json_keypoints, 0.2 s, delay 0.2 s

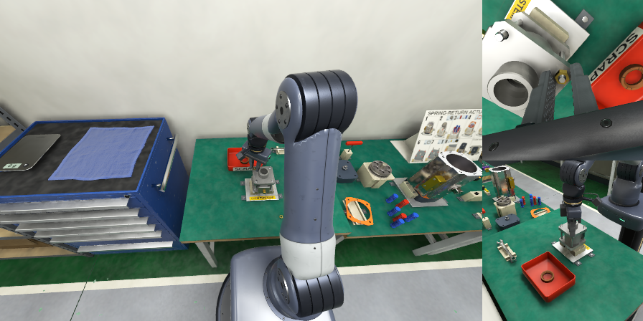R 492 65 139, 1 0 -100, 57 82 1, 20. Base. Head -3 50. Camera 18 150 753, 64 -3 -77, -5 -100 0
{"arm": {"points": [491.1, 64.4, 259.5, 480.4, 48.6, 139.3, 503.0, 81.0, 139.6]}, "base": [0.0, 0.0, 0.000], "head": [-0.052, 0.872]}

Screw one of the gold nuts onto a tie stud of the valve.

{"arm": {"points": [490.9, 64.3, 259.8, 483.1, 52.4, 139.8, 499.8, 76.8, 139.9]}, "base": [-0.2, 0.1, 0.000], "head": [-0.050, 0.870]}
